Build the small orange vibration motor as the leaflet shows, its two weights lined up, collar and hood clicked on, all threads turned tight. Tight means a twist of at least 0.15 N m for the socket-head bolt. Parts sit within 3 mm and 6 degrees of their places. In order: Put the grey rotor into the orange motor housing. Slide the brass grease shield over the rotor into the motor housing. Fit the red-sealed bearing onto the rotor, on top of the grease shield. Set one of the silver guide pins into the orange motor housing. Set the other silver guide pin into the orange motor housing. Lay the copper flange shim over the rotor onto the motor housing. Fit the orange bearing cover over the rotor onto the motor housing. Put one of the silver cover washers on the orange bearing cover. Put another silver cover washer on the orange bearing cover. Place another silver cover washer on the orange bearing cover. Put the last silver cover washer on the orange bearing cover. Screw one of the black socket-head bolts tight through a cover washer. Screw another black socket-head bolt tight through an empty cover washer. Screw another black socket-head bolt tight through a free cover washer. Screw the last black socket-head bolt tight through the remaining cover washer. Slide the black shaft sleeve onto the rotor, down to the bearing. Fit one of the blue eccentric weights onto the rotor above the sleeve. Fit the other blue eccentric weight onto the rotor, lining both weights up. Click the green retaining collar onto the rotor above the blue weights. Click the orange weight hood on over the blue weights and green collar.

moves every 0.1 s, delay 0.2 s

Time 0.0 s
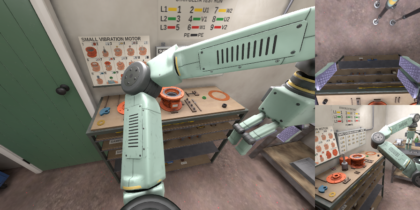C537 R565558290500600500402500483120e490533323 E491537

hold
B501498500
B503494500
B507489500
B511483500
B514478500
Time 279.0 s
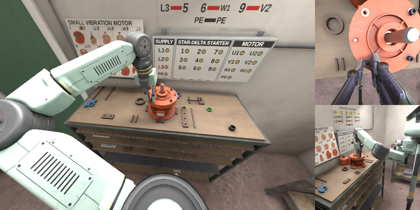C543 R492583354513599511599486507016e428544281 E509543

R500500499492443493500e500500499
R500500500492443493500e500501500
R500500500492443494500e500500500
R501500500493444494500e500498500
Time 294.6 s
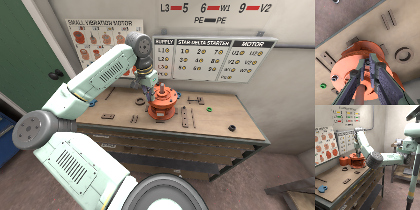C543 R492583354512599510419504559009e427561290 E509543

hold
hold
hold
hold
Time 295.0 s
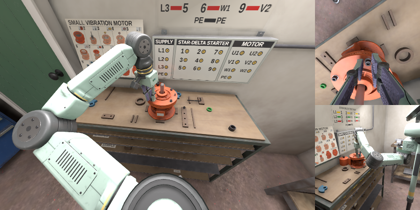C543 R492583354512599510419504559018e427561290 E509543

hold
hold
R500497500501501500500
R500496500
R500497500
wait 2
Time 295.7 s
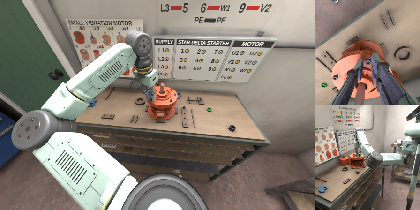C543 R492581354513599511420503559018e427560290 E509543

R500492501500500500503
R502484501499499499511e504483499
R509478503498489499500e509472501
R516473505496477499500
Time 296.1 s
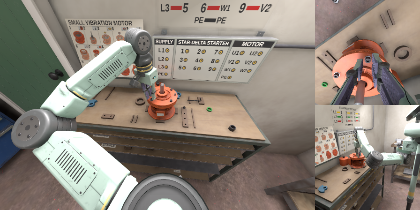C543 R493578354513599511419504559025e428557290 E509543

R524466506495467499500
R529462507494460498500
R535465508494457498500
R539473510494456498500e536465517
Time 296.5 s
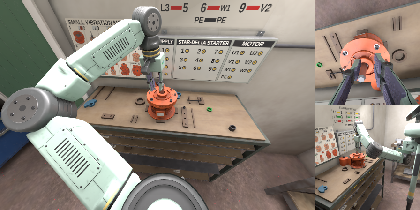C543 R502564357510599509402509517029e437541294 E509543

R542487512495457499500e535483525
R545499512495456499500e535493529
R540513511496456499500e528505528
R533525509496456500500e520508522
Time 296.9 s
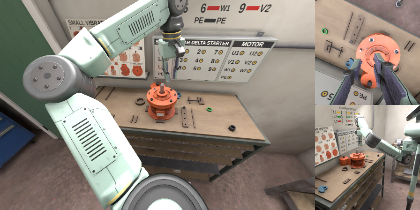C543 R520557362507600505413509452029e453531304 E509543

R526538507496456500500e512515519
R520547505497456500500e506517516
R517551504498456500500e504518514
R516550504498456500500e505521515
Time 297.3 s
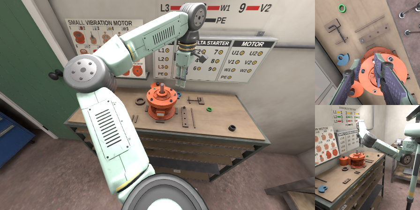C543 R532572366504600503461504408029e460536314 E509543

R517550504497456501500e508518515
R516548504498459501500
R512541502499469501500
R508533501499479500500
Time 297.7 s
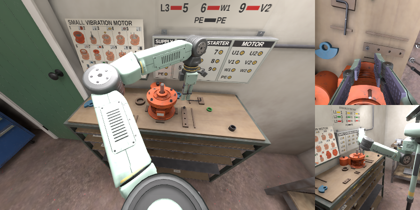C543 R540594368501600500524500403029e463543319 E509543

R503517501500490500500
R501506500
hold
hold
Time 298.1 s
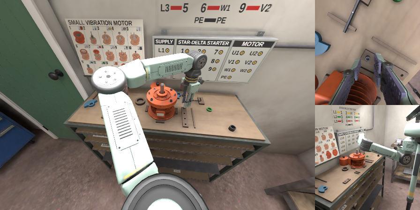C543 R542603368500600500542500409029e465545321 E509543

hold
hold
R500501500
R500502501
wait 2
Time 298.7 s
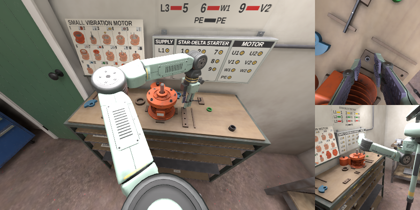C543 R542603368500600500542500409029e465546321 E509543

hold
R499507499500500500492
R499514499
R499515500
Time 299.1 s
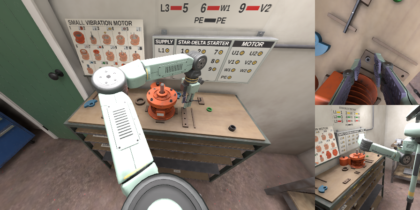C543 R542605368500600500542500409029e464546322 E509543

R500512500
hold
R500502500
hold
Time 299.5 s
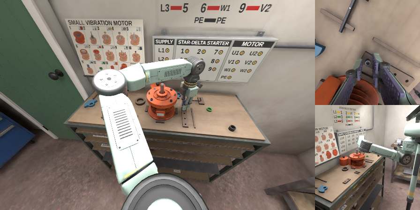C543 R541610368500600500542500409021e464548322 E509543

R499500500500500500487
hold
hold
hold
hold
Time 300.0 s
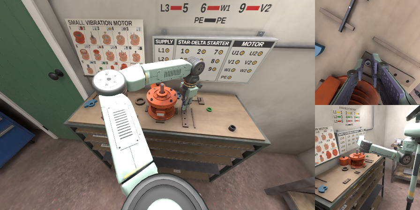C543 R541610368500600500542500409012e464548322 E509543

hold
R500500500500500500496
hold
hold
